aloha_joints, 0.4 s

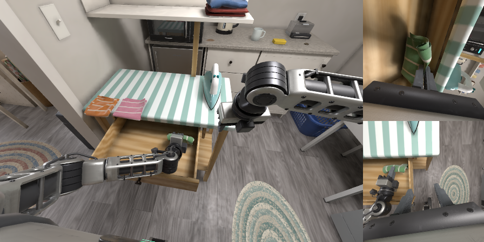R joints 82 37 -86 122 67 -91 73, 407 -102 1018, 30 0 -95, 18 -98 5, 54. L joints 31 25 -80 88 -29 -59 2, 495 74 800, 87 -5 -49, 49 -3 87, 4. Torso joints 484. Base. Head 9 49. Camera 117 12 1355, 65 10 -75, 15 -99 0
[0.537, 0.434, -1.389, 1.542, -0.501, -1.031, 0.040, 0.04, 1.433, 0.654, -1.501, 2.132, 1.164, -1.580, 1.273, 0.49, 0.484, 0.000, 0.000, 0.000, 0.151, 0.850]

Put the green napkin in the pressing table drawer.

[0.539, 0.452, -1.385, 1.593, -0.381, -1.056, -0.033, 0.00, 1.433, 0.654, -1.501, 2.132, 1.164, -1.580, 1.273, 0.49, 0.484, 0.000, 0.000, 0.000, 0.151, 0.850]
